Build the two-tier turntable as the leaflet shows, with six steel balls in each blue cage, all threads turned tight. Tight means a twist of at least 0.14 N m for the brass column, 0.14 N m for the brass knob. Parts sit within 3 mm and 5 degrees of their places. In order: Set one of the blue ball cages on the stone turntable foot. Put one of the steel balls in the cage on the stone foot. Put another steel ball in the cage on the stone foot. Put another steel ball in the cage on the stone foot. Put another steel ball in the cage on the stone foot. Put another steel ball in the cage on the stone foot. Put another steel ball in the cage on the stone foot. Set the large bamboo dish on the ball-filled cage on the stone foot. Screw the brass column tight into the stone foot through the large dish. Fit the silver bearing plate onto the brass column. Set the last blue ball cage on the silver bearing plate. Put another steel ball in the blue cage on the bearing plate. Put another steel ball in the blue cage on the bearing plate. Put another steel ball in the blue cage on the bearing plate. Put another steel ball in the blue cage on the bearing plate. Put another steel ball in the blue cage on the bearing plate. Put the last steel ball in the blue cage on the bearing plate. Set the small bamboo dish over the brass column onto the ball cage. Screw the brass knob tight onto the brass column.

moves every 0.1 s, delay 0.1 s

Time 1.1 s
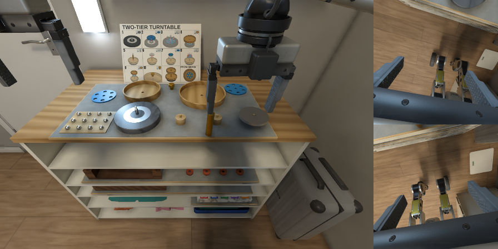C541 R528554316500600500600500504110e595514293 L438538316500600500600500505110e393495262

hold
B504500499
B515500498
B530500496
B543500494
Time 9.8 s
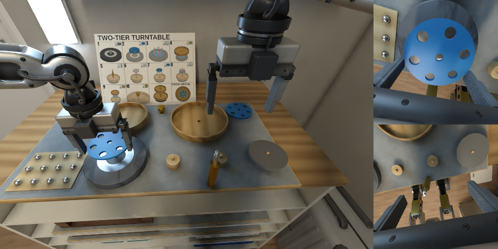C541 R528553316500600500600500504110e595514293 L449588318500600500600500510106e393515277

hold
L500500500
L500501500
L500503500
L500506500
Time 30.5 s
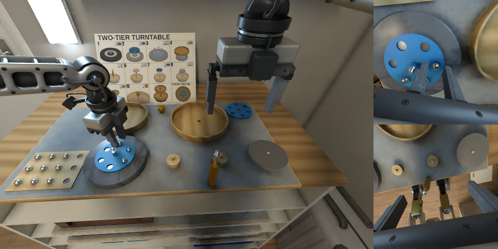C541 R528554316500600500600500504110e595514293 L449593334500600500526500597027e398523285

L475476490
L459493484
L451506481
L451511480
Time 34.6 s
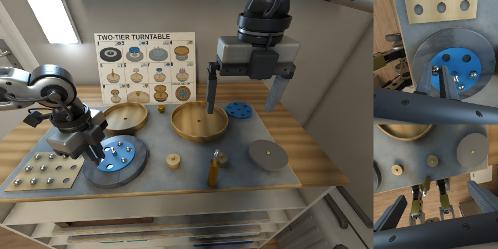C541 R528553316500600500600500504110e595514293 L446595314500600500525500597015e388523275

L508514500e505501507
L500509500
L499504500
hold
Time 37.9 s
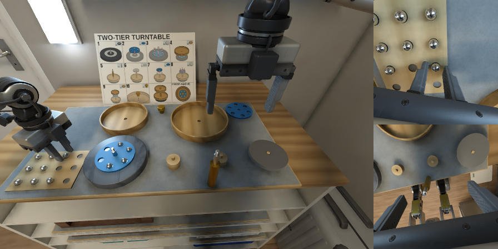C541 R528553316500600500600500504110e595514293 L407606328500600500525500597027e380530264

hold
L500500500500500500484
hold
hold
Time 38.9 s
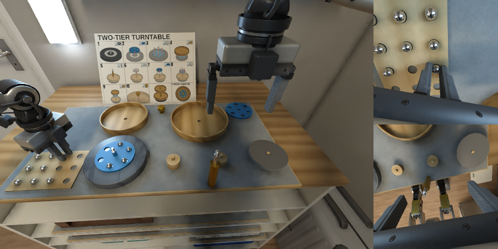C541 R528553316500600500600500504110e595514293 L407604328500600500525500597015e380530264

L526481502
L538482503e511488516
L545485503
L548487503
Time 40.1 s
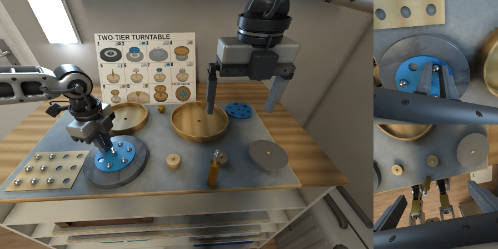C541 R528554316500600500600500504110e595514293 L441599330500600500525500597015e392526280

hold
L500500500500500500512
hold
hold
hold
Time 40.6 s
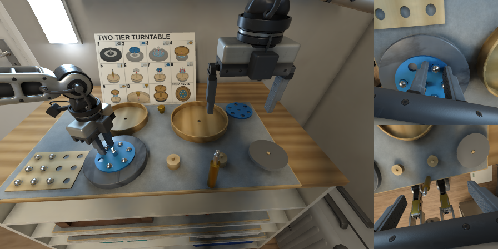C541 R528554316500600500600500504110e595514293 L441599330500600500525500597027e392526280

L500499500
L500494500
L498488499e499492497
L487486491
L475487482
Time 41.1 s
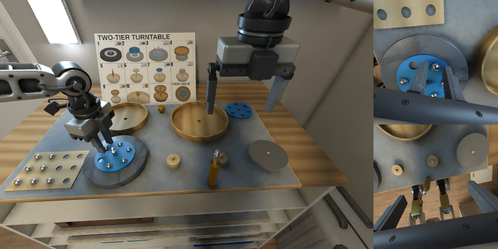C541 R528554316500600500600500504110e595514293 L438595329500600500525500597027e390523277

L464494474
L459500471
L457503469
L458504470
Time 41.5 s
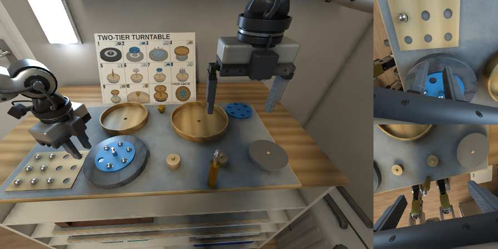C541 R528553316500600500600500504110e595514293 L424594318500600500525500597027e379526260

L462507472
L468510476
L480513485
L492513494
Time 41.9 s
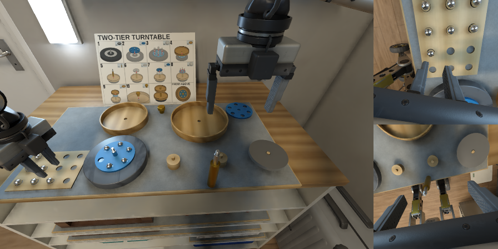C541 R528553316500600500600500504110e595514293 L409597308501600500525499597027e373532245

L499508499
L500503501
hold
hold
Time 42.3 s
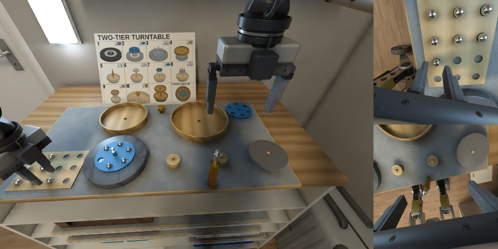C541 R528553316500600500600500504110e595514293 L408600307500600500525500597027e373532245

L500505501
L500511501
L499515500
L500513500
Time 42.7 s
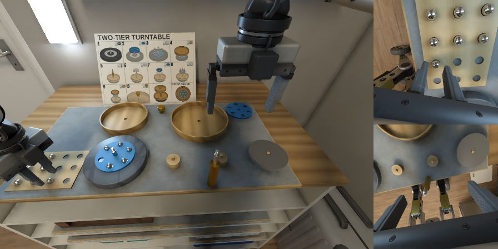C541 R528553316500600500600500504110e595514293 L408604307500600500525500597027e373533246

L500508500
Le501497502
hold
L500500500500500500484
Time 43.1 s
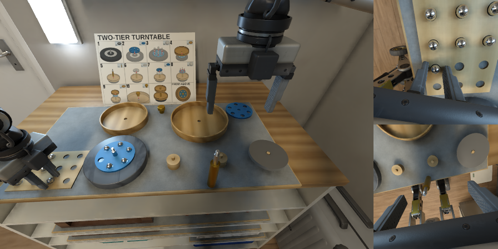C541 R528554316500600500600500504110e595514293 L408606307500600500525500597027e373532247

hold
hold
hold
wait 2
L500494500
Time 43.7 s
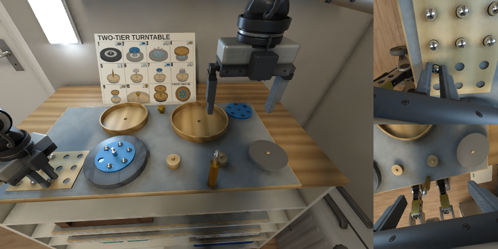C541 R528554316500600500600500504110e595514293 L408606307500600500525500597015e373532247

L502488501
L513483506
L526481511
L536482515500500501500
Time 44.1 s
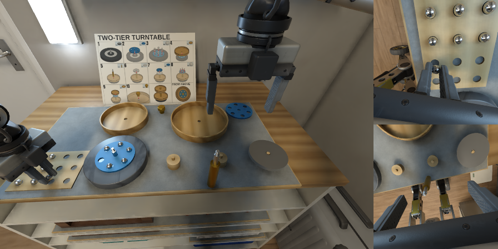C541 R528554316500600500600500504110e595514294 L412601309500600500525500597015e375530251

L543485517e515484536
L545487518e520482539
L544489519
L538499516
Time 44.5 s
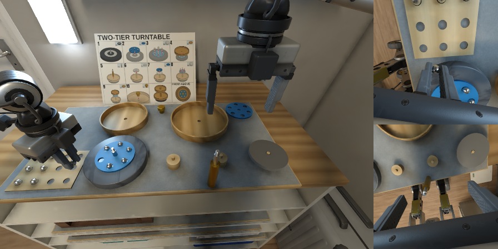C541 R528553316500600500600500504110e595514293 L430594316499600500525500597015e383523267

L528509512
L515514506
L505513502
L500508500
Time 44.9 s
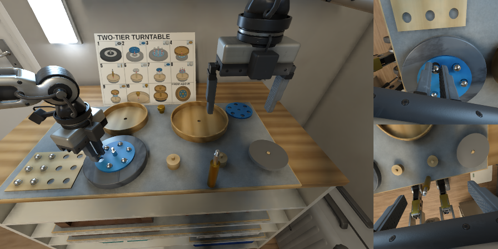C541 R528553316500600500600500504110e595514293 L440598320499600500525500597015e388524274

hold
hold
hold
hold
L500500500500500500512
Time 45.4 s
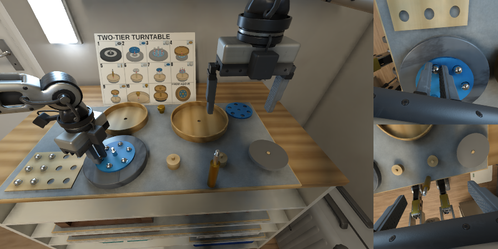C541 R528553316500600500600500504110e595514293 L440599320499600500525500597015e388525274

hold
hold
hold
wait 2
L500494500
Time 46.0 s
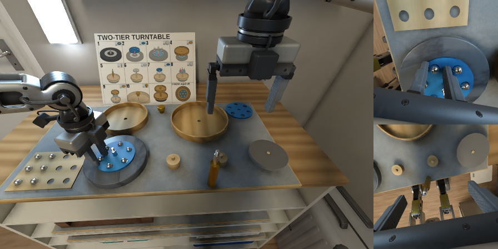C541 R528553316500600500600500504110e595514293 L440599320500600500525500597027e388525274

L501486500500501500500
L505478504500506500500
L512475509500512500500
L524480519500516500500
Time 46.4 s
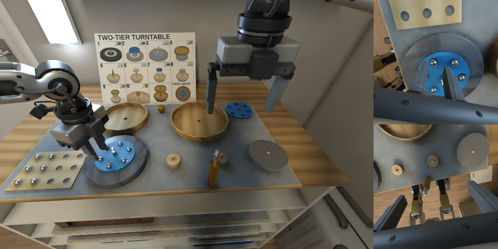C541 R528553316500600500600500504110e595514293 L442591322500600500534500594027e389522275

L534488527500518500500
L541494532500519500500e539493534
L542496533500518500503e542497533
L542496534501518500500e544500530
